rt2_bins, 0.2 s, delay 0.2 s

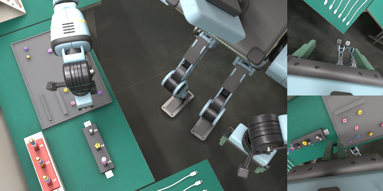R 561 -200 914, 0 0 -100, -55 -83 0, 13. L 426 284 1056, 0 0 -100, 0 -100 0, 110. Base. Camera 833 216 2099, -32 -22 -92, -64 76 4

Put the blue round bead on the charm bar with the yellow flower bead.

0 147 157 127 128 129 139 231 128 128 128 128 128 128 0 128 128 128
